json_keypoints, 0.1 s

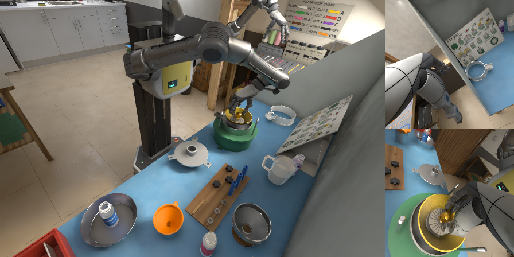R 511 56 951, 0 0 -100, -61 -79 0, 34, tips 14 26 134, 26 76 135, 7 76 135, -11 44 71. L 385 556 1196, 0 0 -100, -100 0 0, 104, tips 9 10 133, 25 -112 135, 7 -113 135, -11 -113 131. Base. Camera 812 -668 1464, -48 59 -65, 74 67 7
{"right": {"points": [510.9, 56.2, 1071.2, 527.1, 77.4, 951.1, 494.0, 34.8, 951.3], "thumb": [14.5, 25.6, 134.0], "index": [26.0, 75.7, 135.1], "middle": [6.9, 75.9, 135.4], "ring": [-10.7, 43.7, 71.4]}, "left": {"points": [385.6, 556.0, 1316.0, 323.5, 555.7, 1196.1, 447.2, 555.7, 1195.9], "thumb": [8.8, 9.9, 133.1], "index": [24.9, -112.4, 134.9], "middle": [6.5, -112.6, 135.3], "ring": [-11.3, -113.3, 131.3]}, "base": [0.0, 0.0, 0.000]}

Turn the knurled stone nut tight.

{"right": {"points": [509.5, 56.5, 1071.8, 514.6, 82.5, 951.6, 505.5, 28.9, 952.0], "thumb": [13.9, 25.3, 134.0], "middle": [6.9, 75.5, 135.3], "ring": [-10.7, 43.7, 71.5]}, "left": {"points": [385.6, 555.5, 1316.2, 323.5, 555.4, 1196.3, 447.2, 555.4, 1196.0]}, "base": [0.1, 0.0, 0.000]}
